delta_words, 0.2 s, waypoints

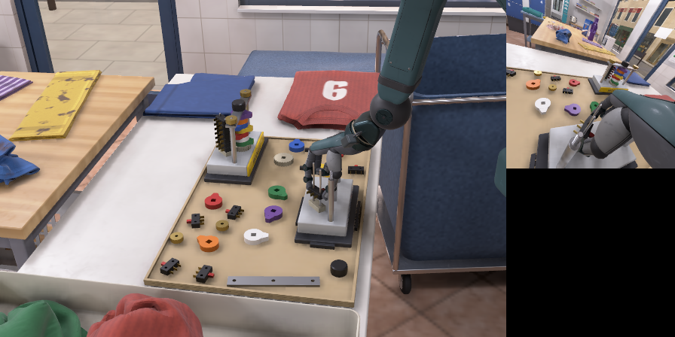R 97 711 1090, -24 95 -21, -61 2 79, 21, tips 15 21 124, 15 70 125, 6 44 66. Base. Camera 805, -3 52 86, 100 5 0

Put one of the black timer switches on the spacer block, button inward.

R right 0 tipaway 0 close 15t501505500i500496500m500500500 B500500500
